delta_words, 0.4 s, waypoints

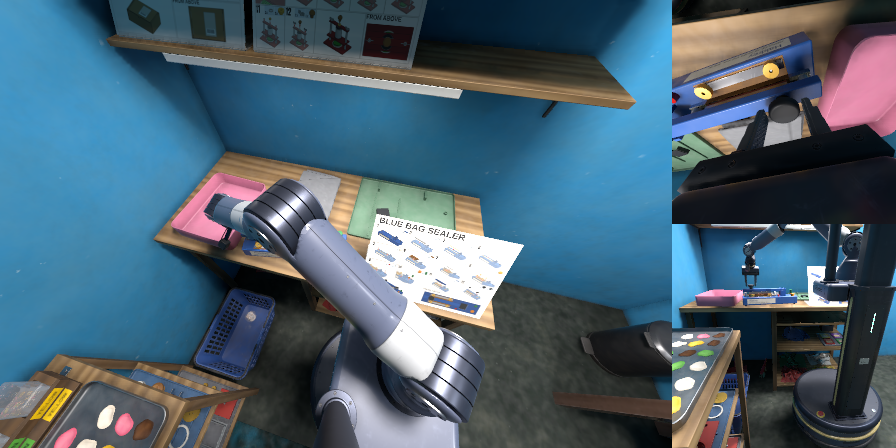R -294 680 437, 2 94 33, -100 0 8, 50. Base. Head 14 56. Camera 1605, 0 83 56, 100 0 0

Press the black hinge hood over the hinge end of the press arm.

R right 0 tipaway 0 open 19
